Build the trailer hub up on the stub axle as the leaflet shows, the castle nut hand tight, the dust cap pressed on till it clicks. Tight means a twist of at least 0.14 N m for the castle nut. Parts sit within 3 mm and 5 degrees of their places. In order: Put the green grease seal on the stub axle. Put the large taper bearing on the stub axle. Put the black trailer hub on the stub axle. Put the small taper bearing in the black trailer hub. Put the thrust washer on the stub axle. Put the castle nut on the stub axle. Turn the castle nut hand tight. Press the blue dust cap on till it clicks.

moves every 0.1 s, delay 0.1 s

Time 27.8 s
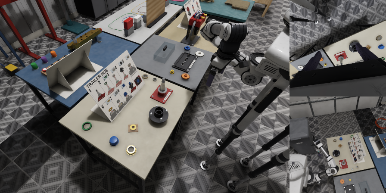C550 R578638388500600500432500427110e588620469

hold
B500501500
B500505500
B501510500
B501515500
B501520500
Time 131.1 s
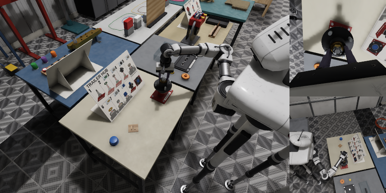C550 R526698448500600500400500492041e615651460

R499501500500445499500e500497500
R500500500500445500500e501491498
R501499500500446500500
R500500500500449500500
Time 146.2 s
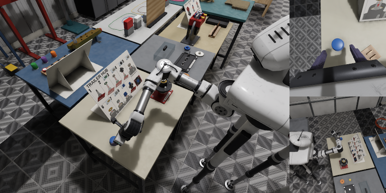C550 R455719350454587518536499593074e521649419

hold
R500500501500500500500
R499502501
R497507502
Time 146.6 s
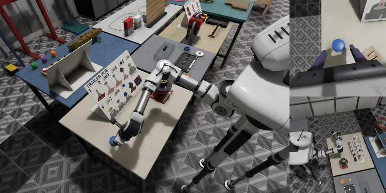C550 R453721350453587517535500594074e521650419

R493514503
R490520504
R488524505
R489521505
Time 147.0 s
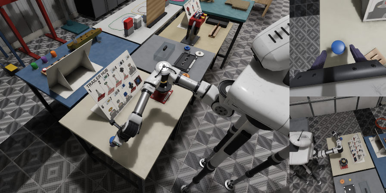C550 R451726351453587517535500594074e520653419

R492516503
R495508502
hold
hold
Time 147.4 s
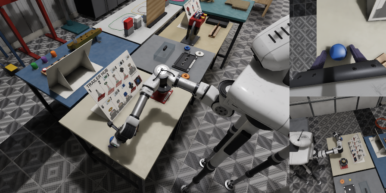C550 R447733352453587518535500594074e519657418

hold
R500500500500500500461
hold
hold
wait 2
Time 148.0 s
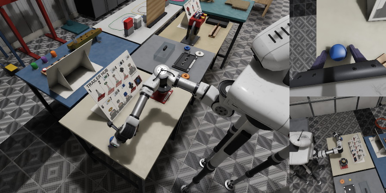C550 R447733352453587517535500594066e519657418

hold
hold
hold
R500495500
R501487501
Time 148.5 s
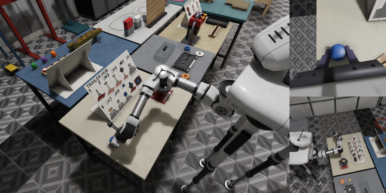C550 R447733352453587517535500594048e519657418

R504475504
R508464509
R514457517
R521457526
